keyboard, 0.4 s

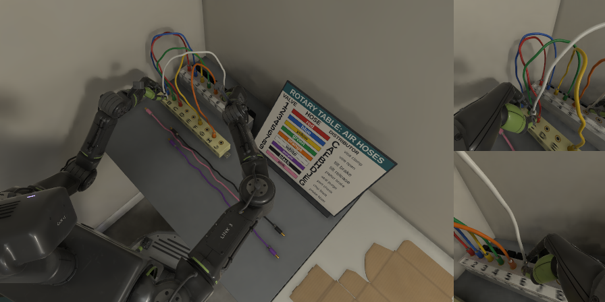R 3 916 659, -50 72 48, 70 1 72, 2, tips 16 35 124, 16 58 126, 7 45 63, -10 43 56, -22 42 51. L -222 871 626, 65 74 16, 22 2 -98, 2, tips 15 -35 124, 16 -58 126, 7 -45 62, -10 -44 55, -22 -42 51. Base. Camera 1034, 1 91 42, 100 -1 0

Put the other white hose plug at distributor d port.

R> a2 f4 s2 x2 thumb 0 2 0 index 1 -1 -1 L> x2
